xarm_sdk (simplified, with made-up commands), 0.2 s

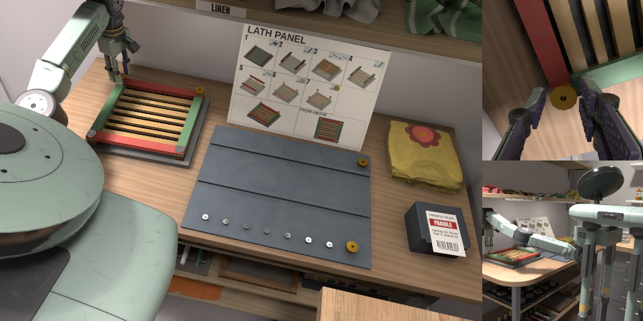R 802 267 880, 1 0 -100, -97 23 -1, 38. Base. Camera -45 -306 1682, 62 12 -77, 28 -96 8
arm.set_servo_cartesian([802.4, 267.3, 879.8, -179.5, -0.1, -103.2])
arm.set_gripper_position(270)
base.move(0.0, 0.0, 0.0)

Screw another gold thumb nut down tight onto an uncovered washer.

arm.set_servo_cartesian([800.0, 263.5, 894.8, -179.6, -0.1, -103.2])
